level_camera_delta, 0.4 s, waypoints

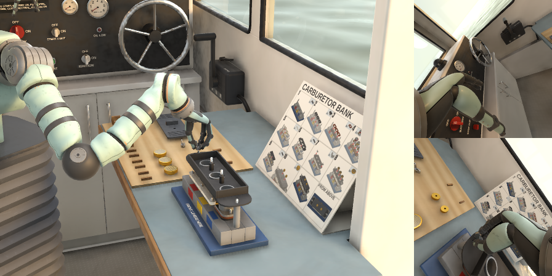R -25 641 1476, -1 100 -5, 88 3 48, 5, tips 13 29 104, 17 45 105, 3 48 105. L -669 403 2165, 0 100 0, -63 0 -78, 81, tips 13 10 103, 18 -89 104, 3 -89 105. Base. Camera 786, 0 39 92, 100 0 0

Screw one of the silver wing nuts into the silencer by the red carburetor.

R500510500500500500495t500512496i500495498m500494497 L500500500500500500500 B500500500
